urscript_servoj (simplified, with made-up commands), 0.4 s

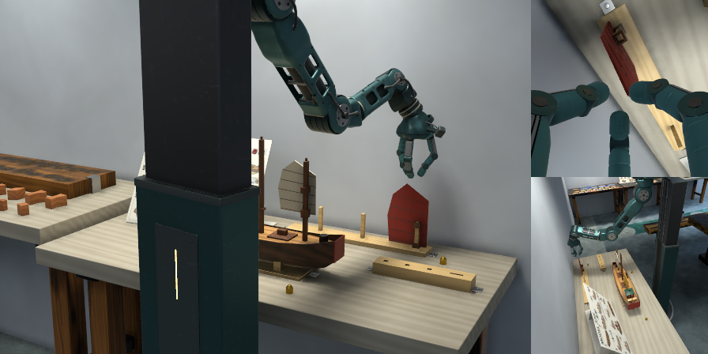R joints 3 34 74 -29 -80 -135, 605 -78 959, 0 0 -100, -64 77 0, 22, tips 0 -19 152, 16 9 153, -17 10 152. Torso joints 769. Base. Camera -1018 -924 1377, 75 62 -24, 64 -77 0
servoj([0.0501, 0.5958, 1.2931, -0.5003, -1.3910, -2.3545])
rq_move(218)
set_thumb([0.000, -0.019, 0.152])
set_index([0.016, 0.009, 0.153])
set_middle([-0.017, 0.010, 0.152])
set_torso([0.769])
set_base([0.000, 0.000, 0.0000])

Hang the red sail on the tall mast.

servoj([0.0470, 0.5793, 1.0687, -0.5406, -1.1785, -2.2371])
rq_move(217)
set_index([0.016, 0.010, 0.153])
set_middle([-0.016, 0.010, 0.152])
set_base([0.000, 0.000, 0.0001])
